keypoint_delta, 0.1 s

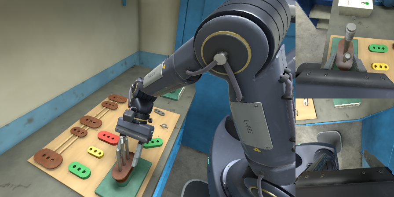R 394 246 723, 0 100 0, 42 0 91, 110. L -58 432 300, -25 81 -53, -90 0 43, 49. Base. Camera 534, 1 56 83, 100 -2 0

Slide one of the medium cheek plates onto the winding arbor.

R500500500 L501510500486500508511500494 B500500500
